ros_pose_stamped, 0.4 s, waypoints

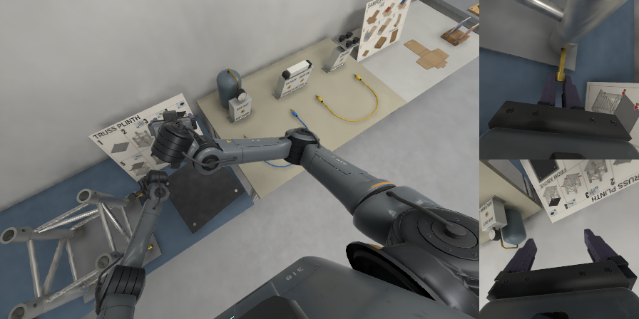R 580 2 1158, 77 -7 -63, 22 96 16, 94. L 566 310 782, 18 62 -76, 97 4 25, 17. Base. Camera 209 -28 1612, 32 -18 -93, -49 -87 0
right_pose: {position: {x: 0.5798, y: 0.0020, z: 1.1583}, orientation: {x: 0.135, y: 0.893, z: 0.027, w: 0.429}}
right_gripper: {position: 0.0939}
left_pose: {position: {x: 0.5661, y: 0.3098, z: 0.7818}, orientation: {x: -0.620, y: -0.705, z: -0.311, w: 0.148}}
left_gripper: {position: 0.0169}
base: {forward: 0.0000, left: 0.0000, turn_left: 0.000}

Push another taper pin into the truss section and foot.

right_pose: {position: {x: 0.5796, y: 0.0025, z: 1.1585}, orientation: {x: 0.133, y: 0.894, z: 0.022, w: 0.427}}
left_pose: {position: {x: 0.5645, y: 0.3492, z: 0.7820}, orientation: {x: -0.620, y: -0.705, z: -0.311, w: 0.149}}
left_gripper: {position: 0.0106}
base: {forward: 0.0008, left: 0.0008, turn_left: 0.001}
